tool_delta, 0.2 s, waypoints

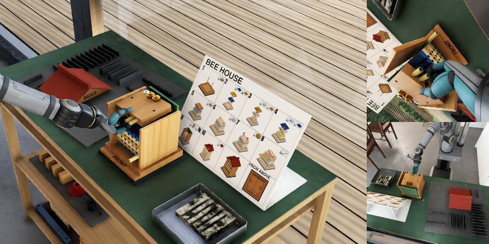R -148 954 1289, 76 -8 65, 5 100 6, 18, tips 9 24 104, 25 52 105, 2 55 105. Base. Camera 1131, 0 60 80, 100 -1 0

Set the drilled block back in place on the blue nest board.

R500500500500500500485t505532485i493488495m501489496 B500500500
